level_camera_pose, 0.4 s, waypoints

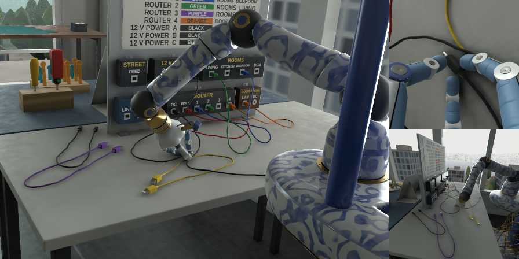R 6 497 1260, 45 71 54, -44 71 -56, 21, tips 0 -19 147, 16 8 146, -17 8 146. Base. Camera 1315, 2 32 95, 100 -7 0
R501624565545571554456571444021t500500500i500500500m500500500 B500500500

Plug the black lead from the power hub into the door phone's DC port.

R502625565545571554456571444009t500508500i494498500m506498501
